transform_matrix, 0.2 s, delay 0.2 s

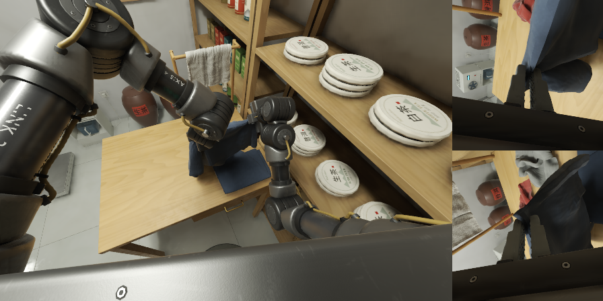R 616 -159 1143, 62 17 -77, -74 -21 -64, 9. L 554 58 1141, 62 17 -77, -74 -21 -64, 8. Base. Head -6 54. Camera 125 -6 1626, 58 -6 -81, -10 -100 0
right matrix: 0.271 -0.739 0.617 0.616 -0.963 -0.210 0.172 -0.159 0.002 -0.641 -0.768 1.143; gripper: 0.009
left matrix: 0.271 -0.737 0.619 0.554 -0.963 -0.209 0.173 0.058 0.002 -0.642 -0.766 1.141; gripper: 0.008
base: 0.000 0.000 0.000
head: -0.098 0.949

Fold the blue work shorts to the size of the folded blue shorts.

right matrix: 0.279 -0.736 0.617 0.615 -0.960 -0.215 0.178 -0.160 0.002 -0.642 -0.767 1.143; gripper: 0.006
left matrix: 0.271 -0.737 0.619 0.553 -0.963 -0.208 0.174 0.057 0.000 -0.643 -0.766 1.142; gripper: 0.005
